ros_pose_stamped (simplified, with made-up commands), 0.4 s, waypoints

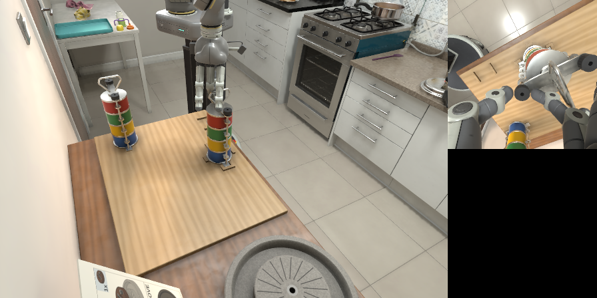R 462 502 256, 0 0 -100, 84 53 0, 28, tips 0 -27 175, 30 118 163, 0 24 178, -30 108 170. Base. Camera 1110 1020 701, -62 -45 -64, -59 80 1
pose: {position: {x: 0.4622, y: 0.5020, z: 0.2560}, orientation: {x: -0.482, y: -0.876, z: -0.002, w: 0.001}}
gripper: {position: 0.0281}
thumb: {thumb_x: 0.0000, thumb_y: -0.0270, thumb_z: 0.1755}
index: {index_x: 0.0303, index_y: 0.1177, index_z: 0.1631}
middle: {middle_x: 0.0000, middle_y: 0.0244, middle_z: 0.1775}
ring: {ring_x: -0.0303, ring_y: 0.1081, ring_z: 0.1701}
base: {forward: 0.0000, left: 0.0000, turn_left: 0.000}

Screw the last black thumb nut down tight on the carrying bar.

pose: {position: {x: 0.4634, y: 0.5026, z: 0.2559}, orientation: {x: -0.541, y: -0.841, z: -0.002, w: 0.001}}
gripper: {position: 0.0062}
thumb: {thumb_x: 0.0000, thumb_y: -0.0161, thumb_z: 0.1725}
index: {index_x: 0.0303, index_y: 0.1185, index_z: 0.1624}
middle: {middle_x: 0.0000, middle_y: 0.0084, middle_z: 0.1724}
ring: {ring_x: -0.0303, ring_y: 0.1187, ring_z: 0.1618}
